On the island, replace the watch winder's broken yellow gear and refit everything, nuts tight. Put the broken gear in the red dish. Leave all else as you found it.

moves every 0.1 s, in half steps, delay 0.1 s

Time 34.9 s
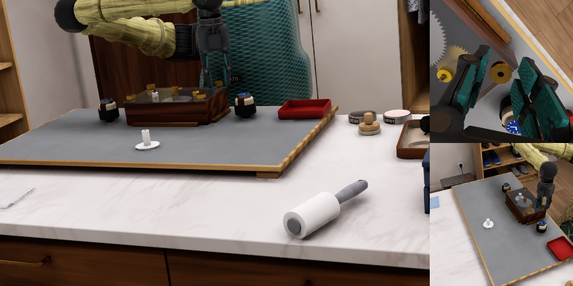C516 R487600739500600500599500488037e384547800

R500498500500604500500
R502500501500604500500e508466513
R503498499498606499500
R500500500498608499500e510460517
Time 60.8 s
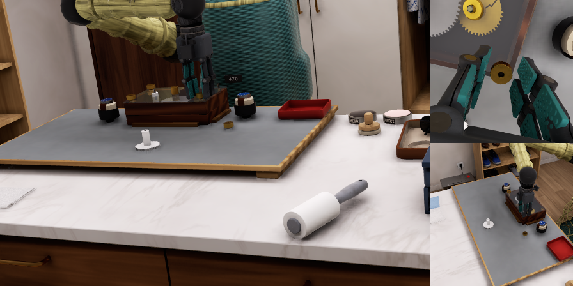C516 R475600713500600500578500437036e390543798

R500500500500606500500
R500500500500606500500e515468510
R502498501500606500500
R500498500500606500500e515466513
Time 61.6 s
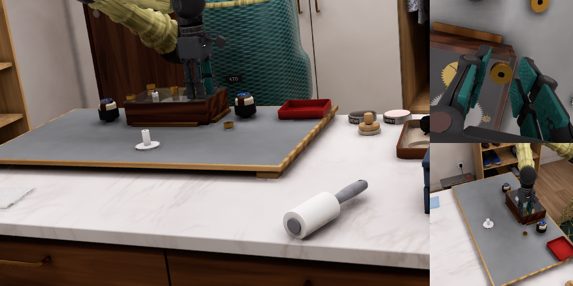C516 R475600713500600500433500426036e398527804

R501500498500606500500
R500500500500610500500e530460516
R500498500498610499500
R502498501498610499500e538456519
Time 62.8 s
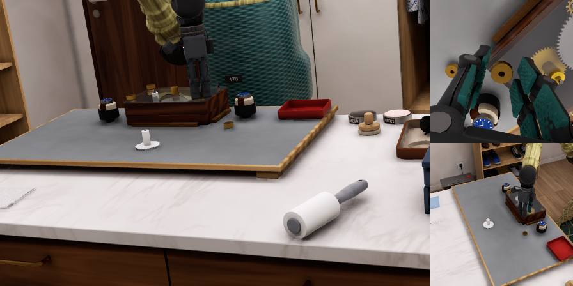C516 R475601713501600500513500599036e429500815

R502498501500610500500
R502500501500610500500e578474517
R500498500499600502477
R498498499499560502500
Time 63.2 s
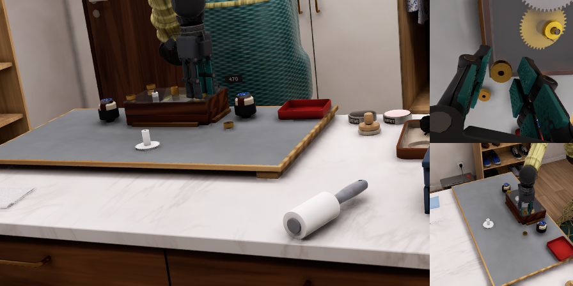C516 R475600713500600500581500558031e446494819

hold
R500500500
R500500500500488500500e482502498
R500500500500448500500
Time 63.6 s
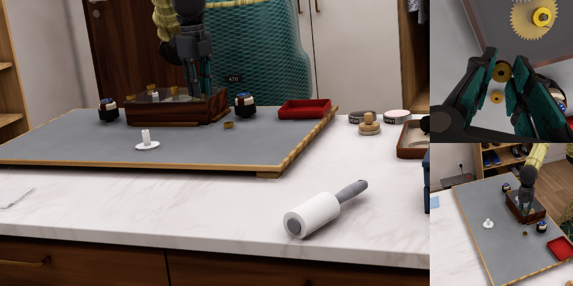C516 R475600713500600500584500554022e447494819

R500502500500408500500e427518487
R500502500500390500500
R500502500500386500500e417532483
R500502500502388501500
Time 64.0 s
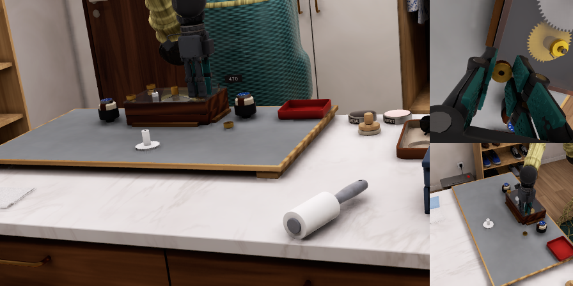C516 R475600713499600499524501597022e432498816

R500502500503388499500e424540477
R500502500503388499500
R500502500501388498500e431546477
R500502500501388498500
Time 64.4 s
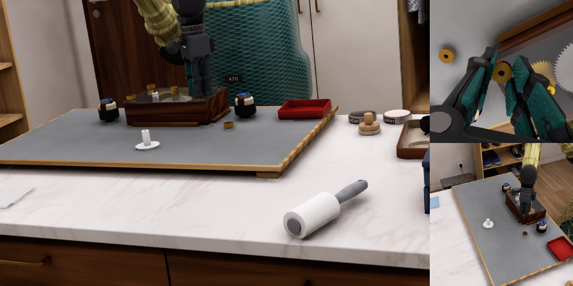C516 R475600713500600499442500582022e417507812

R500504500502388501500e442548478
R500504500502386501500
R500504500502388501500e452550478
R500504500502388501500
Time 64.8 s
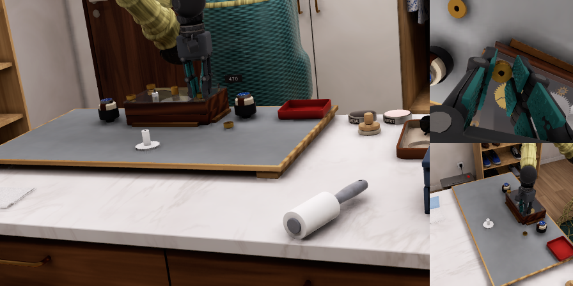C516 R475600713500600499401500510022e406516808

R500504500503388499500e463548480
R500504500502390501500e465548481
R500504500502392501500
R500504500500392500500e472544484
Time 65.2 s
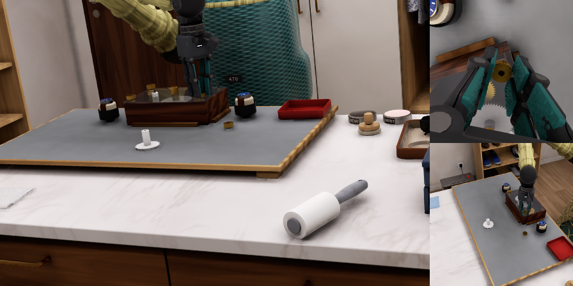C516 R475600713500600500426500433022e398526804

R500504500500394500500
R500504500502394501500e478544483
R500504500502392501500
R500504500500392500500e481540485
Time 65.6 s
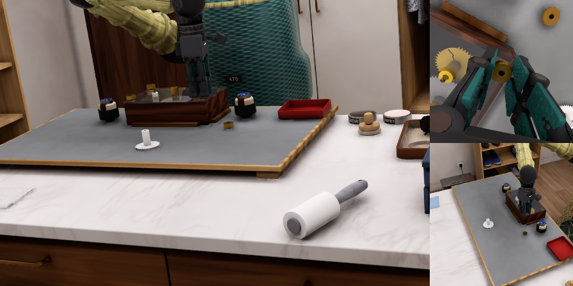C516 R475600713500600500497500400022e394534801

R500504500500392500500
R500504500502394501500e486540485
R500504500500394500500
R500504500501394498500e487538487
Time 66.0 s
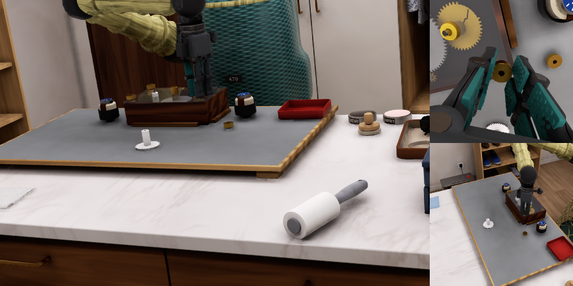C516 R475599713500600499571500429022e390542798

R500504500502396501500
R500506500502398501500e492534487
R500506500502398501500
R500506500502398501500e493532488
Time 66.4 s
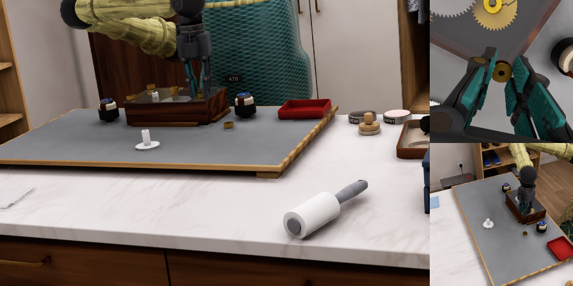C516 R475599713500600500600500500022e388548796

R500506500502398501500
R500506500502404501500e497528491
R500506500500440500500
hold
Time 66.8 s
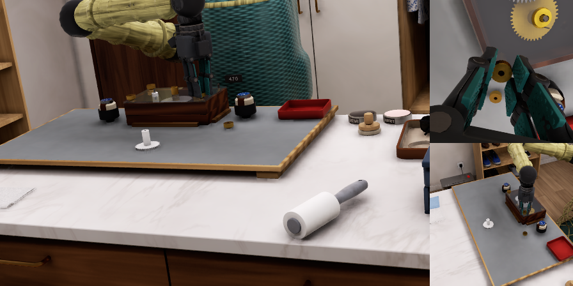C516 R475599713500600500581500559022e387553795

R500506500500496500500
hold
hold
R500506500500500500514
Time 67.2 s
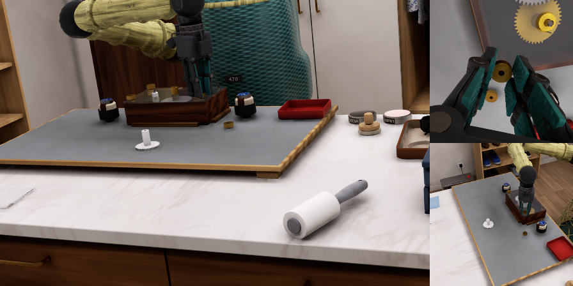C516 R475599713500600499579500561022e387553795

hold
hold
R502498501
R502498501500508500500
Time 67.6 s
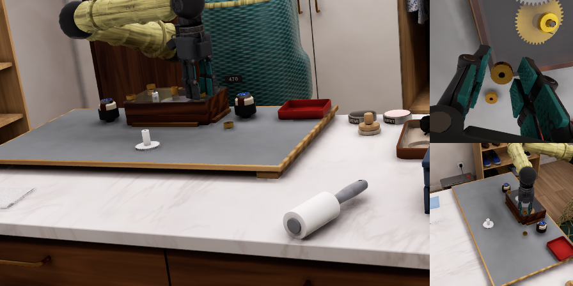C516 R475600713500600500579500561036e387554795

R501498498500544500500e504490501
R500498500500582500500
R502500501500598500500e506478506
R502500501500600500500
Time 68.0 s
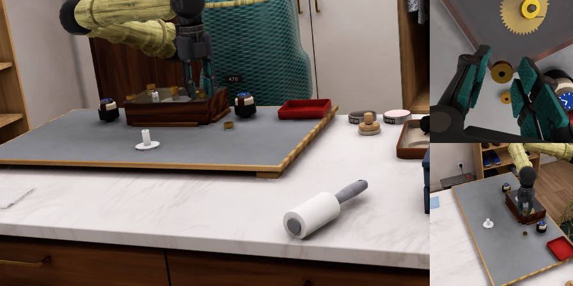C516 R475600713500600500599500513036e388550796

R500500500500600500500e506474509
R502498501500600500500
R500500500500602500500e508472510
R500498500500604500500
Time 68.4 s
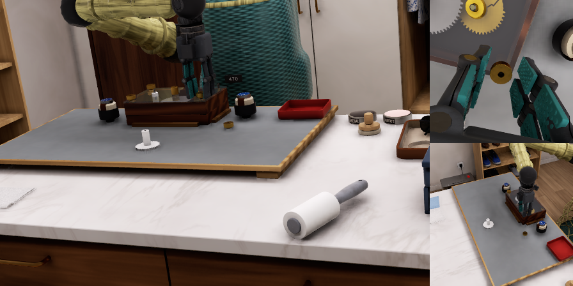C516 R475600713500600500580500440036e390544798

R500500500498606499500e509468511
R502498501498606499500
R500498500500604500500e514468512
R500498500500606500500
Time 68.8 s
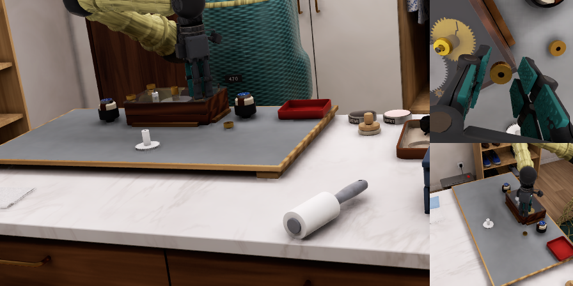C516 R475600713500600500512500401036e393536800

R500500500500606500500e518464512
R502498501500606500500
R502498501498606499500e520464513
R500498500498606499500
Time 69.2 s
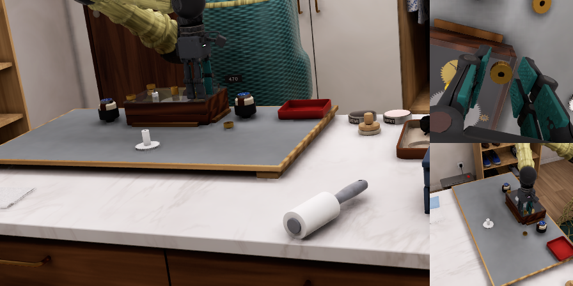C516 R475600713500600500436500423036e397528803

R500500500500606500500e527462513
R500498500500608500500
R502498501500610500500e532458517
R500498500500610500500
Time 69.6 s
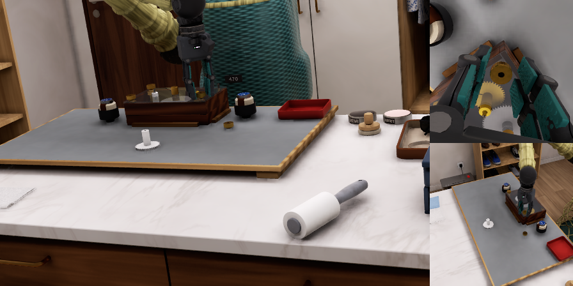C516 R475600713500600500400500495036e404519807

R500500500498612499500e539458517
R500498500498612499500
R502498501500610500500e548458518
R500498500500610500500
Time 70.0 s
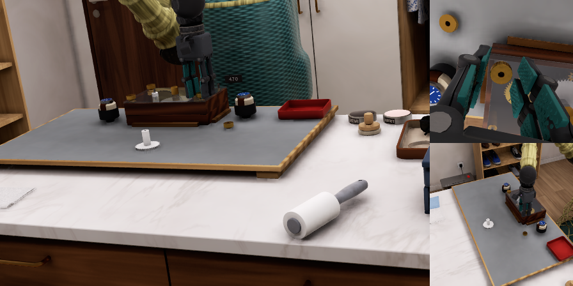C516 R475600713500600500431500572036e414509811

R500500500500610500500e557460519
R502498501498612499500
R500498500498612499500e564462519
R500498500500610500500
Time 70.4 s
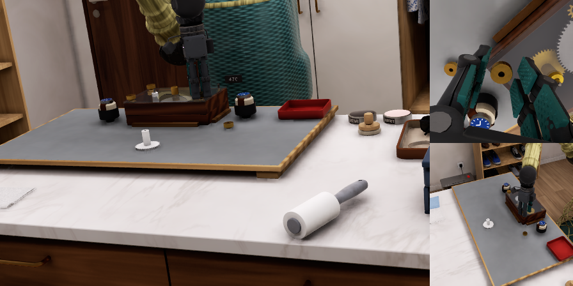C516 R475600713500600500509500600036e427500815

R500498500500610500500e574470516
R502498501498610499500
R502498501498606499476e574476516
R500498500500568500500
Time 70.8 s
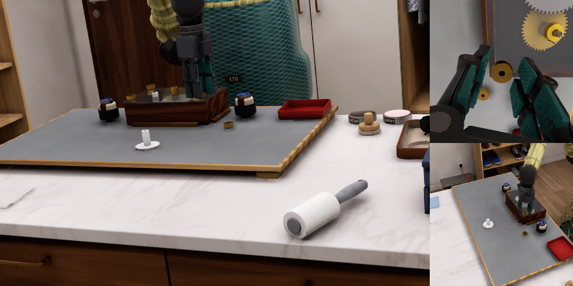C516 R475600713501600500580500560034e444494819

R500500500500524500500
hold
R500502500499494502500
R500502500501458503500
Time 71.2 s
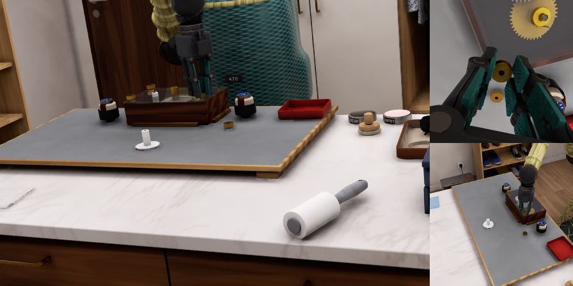C516 R475600713500600500585500552022e446494819

R500502500502414501500e432520486
R500502500500392500500
R500502500500386500500e416532482
R500502500502386501500
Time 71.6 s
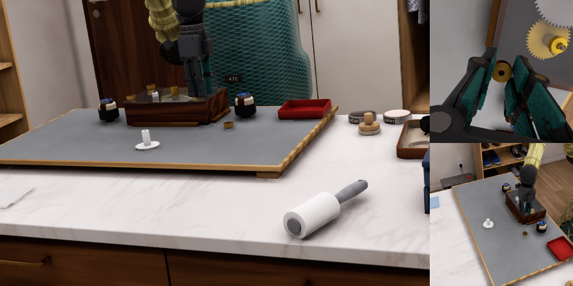C516 R475600713499600499528501596022e431498816

R500504500503386499500e425540479
R500504500503386499500e426544477
R500504500503386499500
R500504500503388499500e438548477
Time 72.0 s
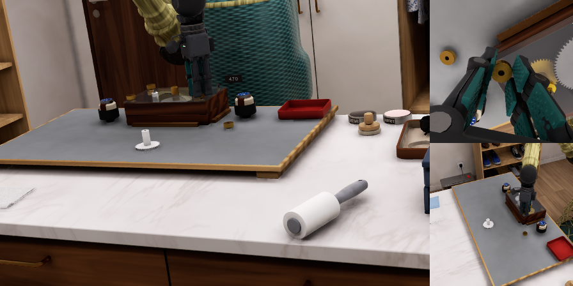C516 R475600713500600500446500584022e417506812

R500504500502386501500
R500504500502386501500e447550479
R500504500502388501500
R500504500503388499500e456550480
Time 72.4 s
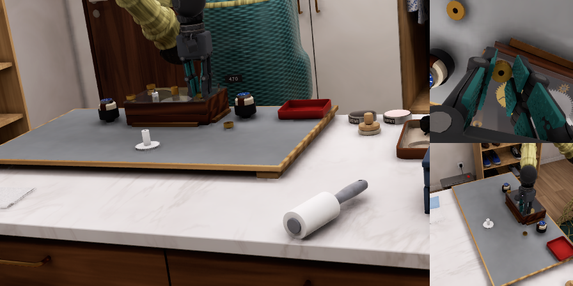C516 R475599713500600500401500515022e406516808

R500504500502386501500
R500504500500388500500e465548481
R500506500500390500500
R500506500502392501500e473546482
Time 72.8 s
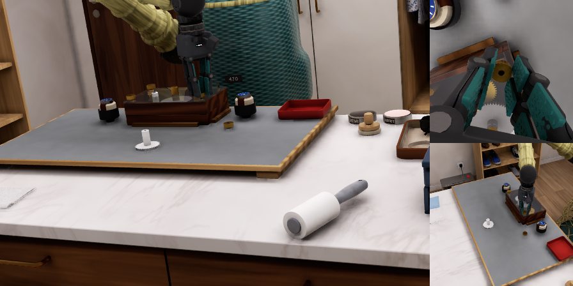C516 R475599713500600499423500436022e398526804

R500506500502392501500
R500506500500392500500e475544483
R500506500500392500500
R500506500502392501500e481544485
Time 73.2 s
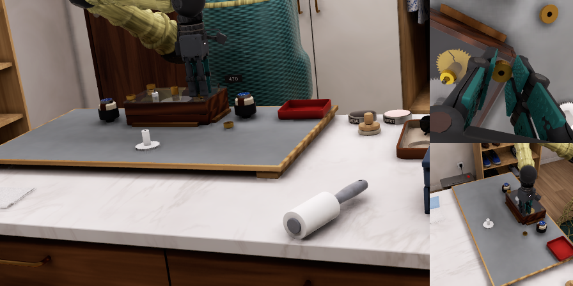C516 R475599713500600500493500400022e393534801

R500506500502392501500
R500506500501392498500e483540486
R500506500500392500500e483540486
R500506500502392501500
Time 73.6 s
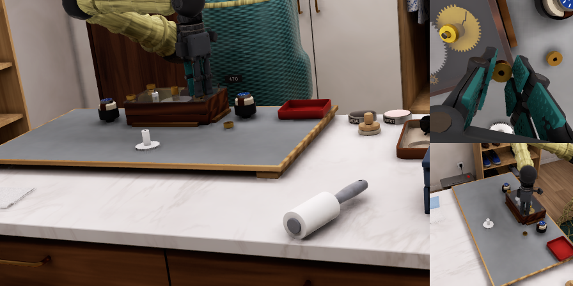C516 R475599713500600499568500426022e390542798

R500506500502396501500e489536488
R500506500502396501500
R500506500502396501500e493534488
R500506500502396501500
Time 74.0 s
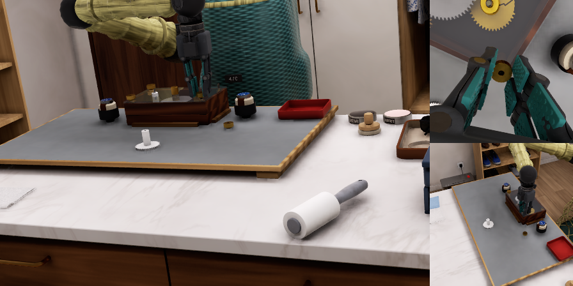C516 R475599713500600499600500496022e388549796

R500506500502396501500e493534488
R500506500500400500500
R500502500500432500500
R500498500500472500500
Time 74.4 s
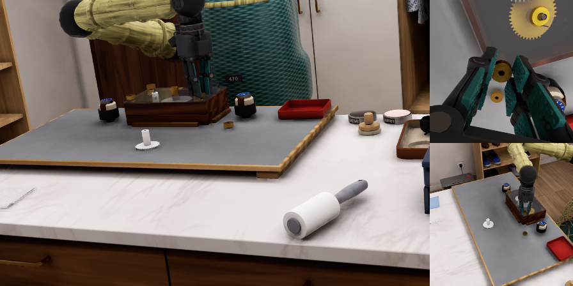C516 R475599713500600499581500558022e387553795

R501496498
hold
hold
hold
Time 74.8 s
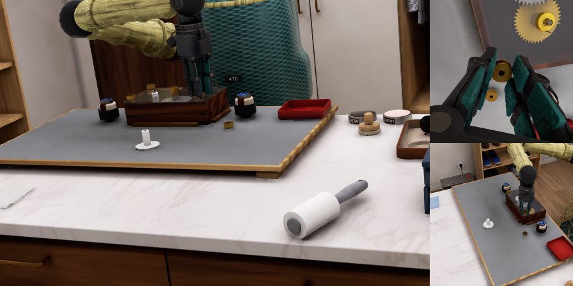C516 R475599713500600500580500561022e387553795

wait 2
R500492500500528500500e503496499
R500484500500558500500e505486503
R501482496500582500500e511474505
R501482491500596500500e516468506
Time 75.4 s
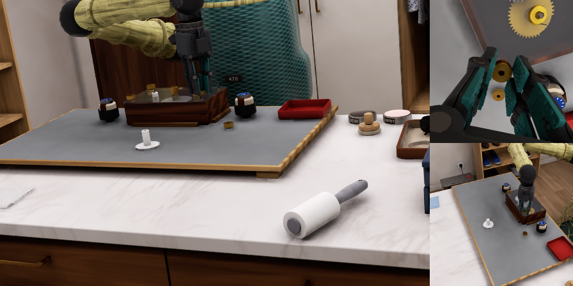C516 R475596713500600500594500535022e389550795

R500490478500604500500e522470500
R501498467500608500500e528474495
R500508454498610499500e534480489
R500514450497608501500e538484487
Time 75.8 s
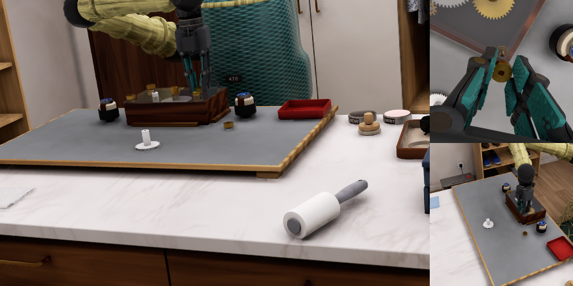C516 R475595707500600500590500456022e395544794

R500522450499610502500e538494482
R502528451498608499500e536496483
R501536452498610499500e536498483
R501540460497608501500e534498485
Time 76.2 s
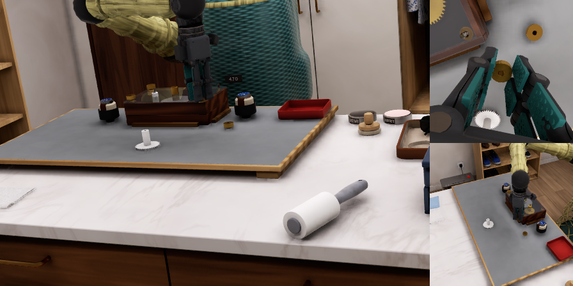C516 R475601695500600500528500404022e403543790

R500546468497606501500e528498487
R500548476498606499500e526494491
R500544486498604499500e534472499
R502540494500602500500
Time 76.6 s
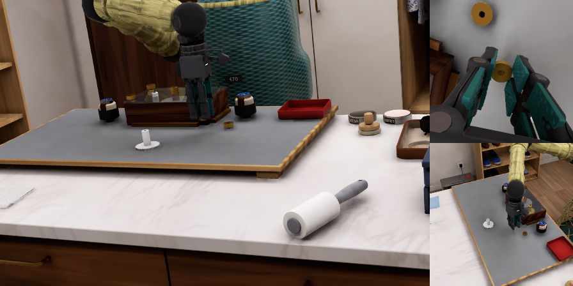C516 R475611689500600500449500414022e410541789

R502530501500592500500
R500522500498576499500
R498514499498548499500
R500508500500520500500
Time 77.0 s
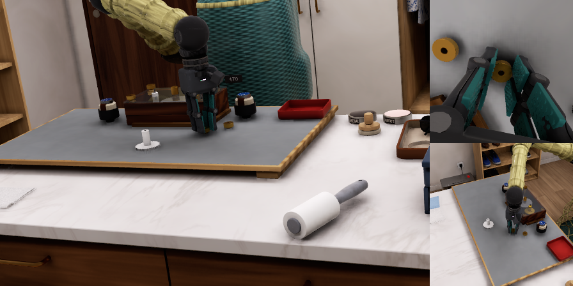C516 R475618688500600500408500461022e414536790

hold
hold
R502508501500498500514
hold
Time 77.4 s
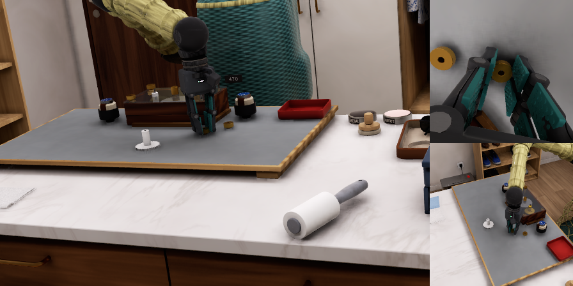C516 R475618688500600500406500466022e415536790

hold
hold
hold
hold
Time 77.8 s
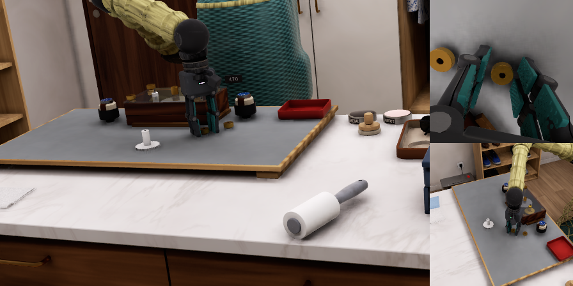C516 R475619688500600500406500465036e414537789

R500482500500528500500e505490503
R499464502500560500503e512474511
R491446510500584500500e513452523
R478442522500600500500e509438537
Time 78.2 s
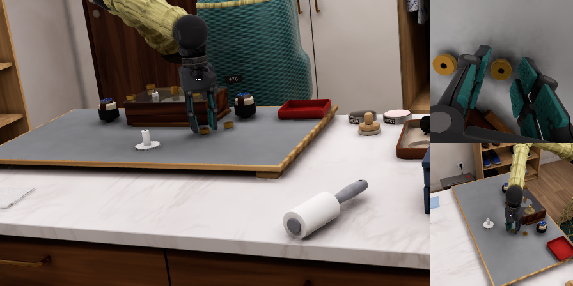C516 R475614689500600500400500495039e416531792

R460442538500608500500e494430552
R445450552500608500500e484424564
R438458560500608500500e484422571
R437466561500610500500e487428573
